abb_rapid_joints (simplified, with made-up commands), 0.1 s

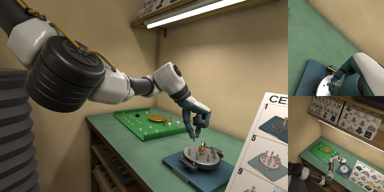R joints -4 50 89 15 -66 49, 384 -607 98, -14 -14 -98, 72 -70 0, 0, tips 15 37 124, 16 55 126, 7 45 65, -10 42 58, -22 41 52. Torso joints 426. Base. Camera -162 -671 323, 88 43 -19, 44 -90 4
MoveAbsJ [-4.4,50.1,89.1,14.7,-66.5,48.9], v10, fine, tool0;
g_MoveTo 0.0;
Set_thumb [15.2,36.6,124.4];
Set_index [16.1,55.0,125.9];
Set_middle [6.6,44.8,64.7];
Set_ring [-9.8,41.8,57.8];
Set_little [-21.7,40.7,52.5];
Set_torso [426.3];
Set_base [0.0,0.0,0.0];

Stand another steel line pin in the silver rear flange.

MoveAbsJ [-4.2,49.4,87.1,14.1,-65.1,48.7], v80, fine, tool0;
g_MoveTo 0.6;
Set_thumb [15.3,44.0,122.3];
Set_index [17.3,47.1,123.4];
Set_middle [6.5,44.8,64.6];
Set_ring [-9.9,41.2,58.3];
Set_little [-21.4,40.7,52.4];
